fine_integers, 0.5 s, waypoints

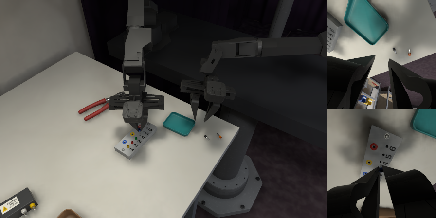R 492 -162 853, 16 12 -98, -58 82 0, 5. L 372 -26 878, 36 6 -93, -51 85 -14, 27. Camera 846 181 1433, -57 -41 -71, -58 82 -1
49175,-16217,85337,-8964,28120,954,547,37191,-2552,87791,-7702,26638,-599,2660

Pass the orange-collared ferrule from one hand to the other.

49170,-16229,85287,-8963,28130,946,0,33303,1476,84404,-14354,24190,2541,2664
